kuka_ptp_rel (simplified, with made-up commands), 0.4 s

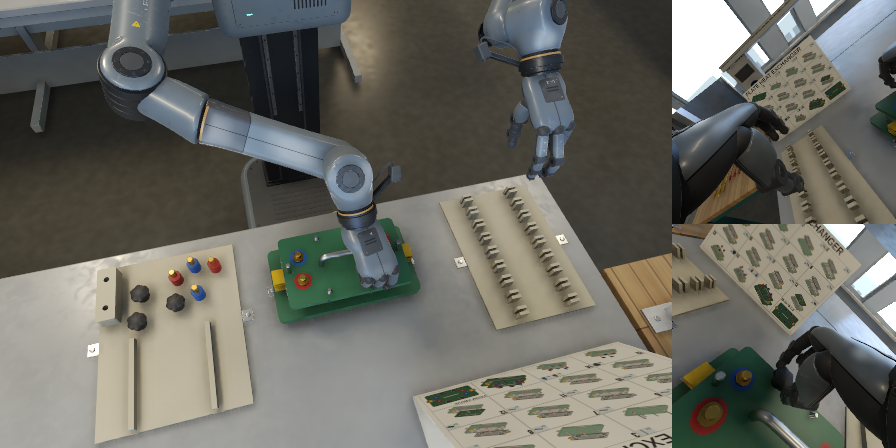R joints 76 30 -88 84 44 -57 77, 656 51 94, 0 1 -100, 98 17 0, 12, tips 1 26 121, 25 65 125, 6 45 63, -14 42 56. L joints 34 108 -47 131 50 -37 67, 557 341 240, 18 0 -98, -98 0 -18, 67, tips 16 -5 124, 27 -88 125, 6 -88 125, -13 -40 67. Torso joints 626. Base. Camera 942 -108 803, -50 14 -86, 24 97 2

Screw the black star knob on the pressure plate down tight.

R: PTP_REL {A1 0.02, A2 -0.09, A3 0.02, A4 -0.01, A5 -0.03, A6 -0.12, A7 0.03}
R: GRIP(30.8)
R: SET_thumb({thumb_x 10.5, thumb_y -11.2, thumb_z 1.0})
R: SET_index({index_x 1.4, index_y 15.8, index_z -1.2})
R: SET_middle({middle_x 0.0, middle_y -0.1, middle_z 6.0})
R: SET_ring({ring_x -0.1, ring_y -1.0, ring_z 5.1})
L: PTP_REL {A1 -0.08, A2 0.21, A3 -0.05, A4 0.00, A5 0.01, A6 0.28, A7 0.05}
